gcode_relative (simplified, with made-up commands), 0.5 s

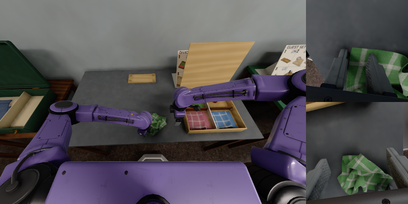R 385 -138 131, 0 0 -100, -100 -1 0, 92. L 325 50 13, 0 0 -100, 90 -43 0, 32. Base. Head 0 57. Camera 119 0 709, 54 0 -84, 0 -100 0

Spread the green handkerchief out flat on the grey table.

T2 G91 G1 X0.9 Y1.5 Z0.0 A-0.1 B0.2 C0.0 S13.2
